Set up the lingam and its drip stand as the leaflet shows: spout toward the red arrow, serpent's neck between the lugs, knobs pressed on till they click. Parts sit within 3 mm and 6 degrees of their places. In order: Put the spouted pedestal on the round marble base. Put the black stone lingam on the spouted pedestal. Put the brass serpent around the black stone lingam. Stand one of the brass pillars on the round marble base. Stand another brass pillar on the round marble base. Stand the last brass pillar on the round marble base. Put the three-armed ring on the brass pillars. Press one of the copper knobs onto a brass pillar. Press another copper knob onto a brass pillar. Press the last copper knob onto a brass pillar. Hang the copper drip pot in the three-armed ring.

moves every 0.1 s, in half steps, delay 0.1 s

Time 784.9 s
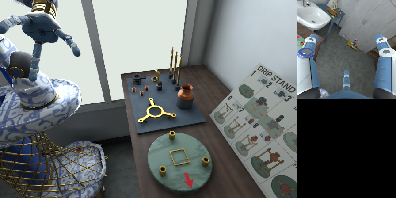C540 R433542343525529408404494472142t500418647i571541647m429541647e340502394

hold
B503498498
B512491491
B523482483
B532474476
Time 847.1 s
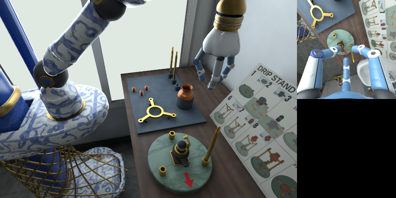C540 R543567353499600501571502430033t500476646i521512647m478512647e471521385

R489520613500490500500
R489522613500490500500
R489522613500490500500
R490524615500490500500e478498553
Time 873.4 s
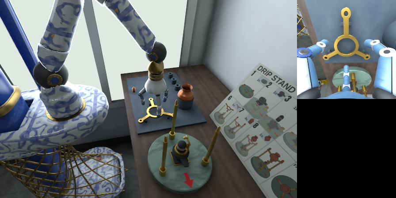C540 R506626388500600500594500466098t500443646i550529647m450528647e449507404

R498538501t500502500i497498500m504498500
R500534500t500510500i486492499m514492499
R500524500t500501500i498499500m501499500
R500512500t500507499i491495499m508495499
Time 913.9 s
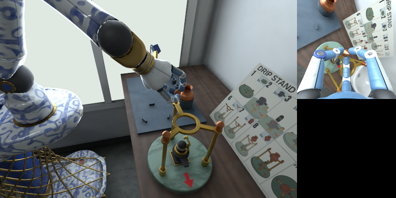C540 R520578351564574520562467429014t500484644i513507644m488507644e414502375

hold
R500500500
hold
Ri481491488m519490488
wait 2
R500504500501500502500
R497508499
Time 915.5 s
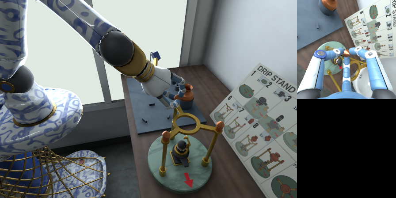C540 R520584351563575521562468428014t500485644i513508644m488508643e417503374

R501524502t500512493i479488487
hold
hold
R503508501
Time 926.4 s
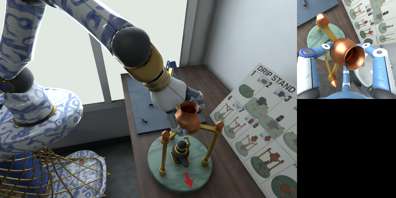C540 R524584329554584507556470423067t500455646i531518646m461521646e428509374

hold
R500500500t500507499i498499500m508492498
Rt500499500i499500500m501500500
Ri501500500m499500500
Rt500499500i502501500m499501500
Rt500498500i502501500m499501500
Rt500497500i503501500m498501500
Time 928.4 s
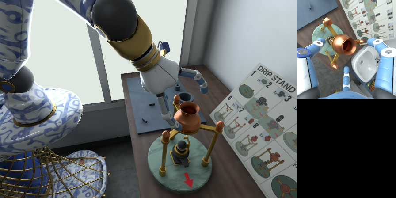C540 R517568328554584507556470423120t500432647i559534647m441534647e421505374

R466416496t500491500
R473432496t500496500
R482452498t500499500
R492472498
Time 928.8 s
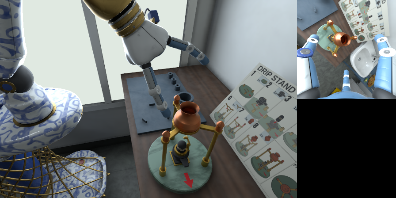C540 R510551328554584507556470423142t500419647i572541646m429541647e413501374

R497488499
R499496498
hold
R500500500
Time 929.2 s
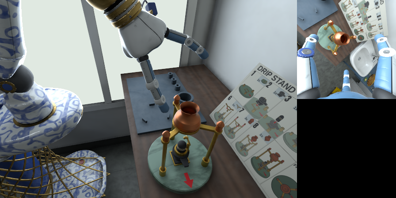C540 R509549327554584507556470423142t500418647i572541646m429541647e412501374

hold
hold
hold
hold
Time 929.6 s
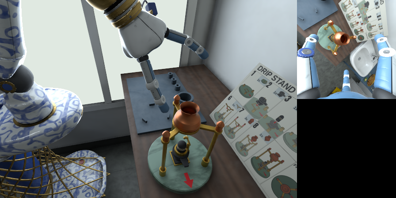C540 R509549327554584507556470423142t500418647i572541646m429541647e412501374

hold
hold
hold
hold
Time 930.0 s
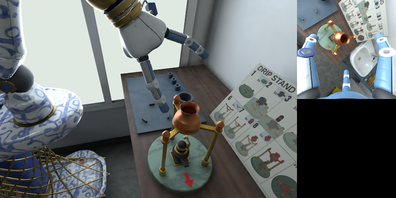C540 R509549327554584507556470423142t500418647i572541646m429541647e412501374

done
